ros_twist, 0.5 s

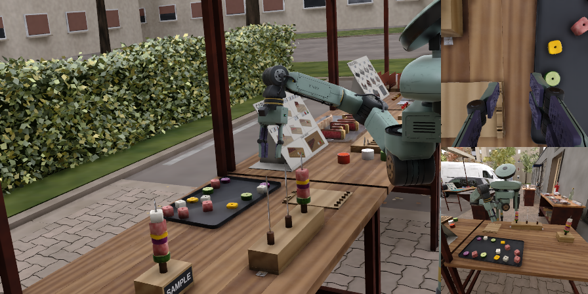R 658 0 992, 0 29 -96, 100 -2 -1, 40. Base. Camera -79 1475 1437, 52 -82 -24, -86 -51 -9

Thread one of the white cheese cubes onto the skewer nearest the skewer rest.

twist: {linear: {x: 0.121, y: -0.115, z: -0.129}, angular: {x: 0.01, y: 0.00, z: -0.03}}
gripper: {position: 0.040}
cmd_vel: {linear: {x: 0.000, y: 0.000}, angular: {z: 0.000}}
